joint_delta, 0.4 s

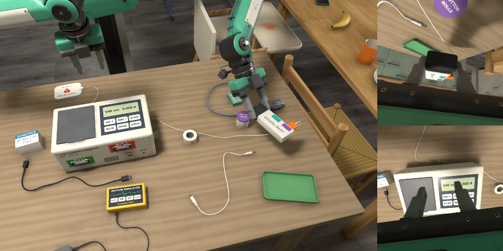R joints 100 34 -85 98 -73 101 -108, 557 -131 269, -12 2 -99, 9 100 1, 50. L joints 100 42 -117 89 52 -53 80, 786 307 121, 68 15 -72, -22 98 0, 48. Torso joints 590. Base. Camera 1257 -130 817, -57 24 -79, 39 92 -1

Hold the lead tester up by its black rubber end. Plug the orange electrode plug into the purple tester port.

R500500500500501500500500 L468430515397508398616490
